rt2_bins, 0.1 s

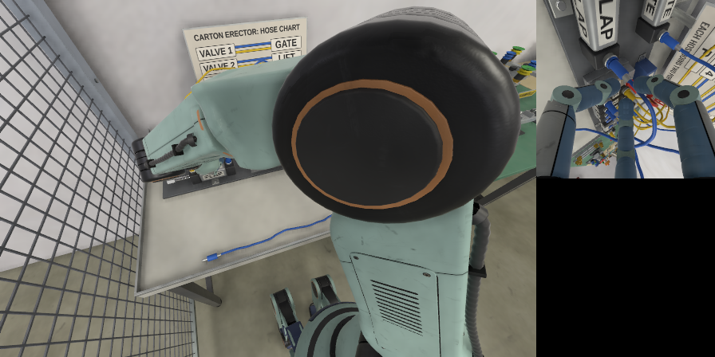R 492 203 122, 61 -40 -68, 59 -35 73, 18, tips 0 -15 147, 16 9 147, -15 9 147. Base. Head -17 53. Camera 52 188 553, 58 -18 -80, -29 -96 0

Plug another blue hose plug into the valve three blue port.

0 118 134 140 128 128 128 228 128 128 128 128 128 128 129 128 128 128 128 128 128 128
